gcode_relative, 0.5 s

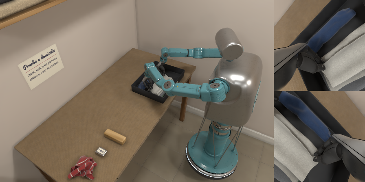R 601 -118 853, -47 0 -88, 88 0 -47, 0, tips 14 37 125, 21 49 125, 4 49 126. L 610 91 854, -47 0 -88, -88 0 47, 0, tips 15 -38 125, 21 -51 126, 4 -50 125. Base. Camera -46 1203 2006, 43 -60 -68, -84 -54 -6

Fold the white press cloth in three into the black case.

T1 G91 G1 X-1.3 Y-0.4 Z1.2 A0.0 B0.0 C0.0 S22.6
T1 M100 (thumb) 0.1 -15.2 1.2
T1 M100 (index) 0.6 15.9 0.0
T1 M100 (middle) -0.2 13.8 0.6
T2 G91 G1 X-0.8 Y0.0 Z2.1 A0.0 B0.0 C0.0 S23.2
T2 M100 (thumb) 0.1 15.8 1.1
T2 M100 (index) 0.2 -16.3 -0.1
T2 M100 (middle) -0.1 -12.2 0.6
